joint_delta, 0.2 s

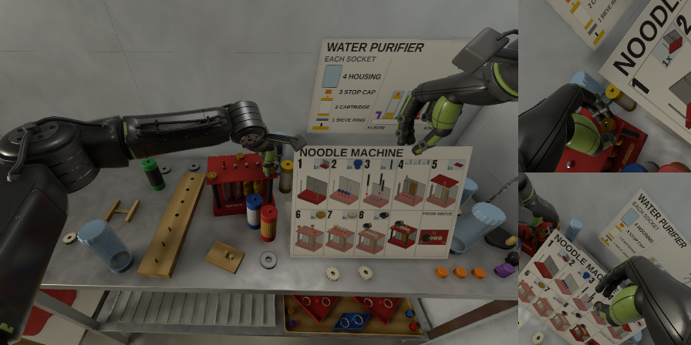R joints 128 68 -95 119 92 -82 43, 424 -257 1177, 0 0 -100, 98 17 0, 12, tips 15 33 124, 24 60 126, 7 61 125, -10 40 66, -22 39 59. L joints 92 19 -93 88 63 -63 53, 559 -22 989, 0 0 -100, -91 41 0, 18, tips 15 -30 124, 23 -63 126, 6 -62 125, -10 -41 58, -21 -40 53. Torso joints 429. Base. Head 1 43. Camera 106 0 1403, 73 1 -69, 2 -100 0

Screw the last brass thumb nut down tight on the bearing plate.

R503501497500501500499501t500500500i500500500m500500501r500500501l501499500 L486524522453649589185485t500488497i499506498m500503499r500500500l500499499 B500500500
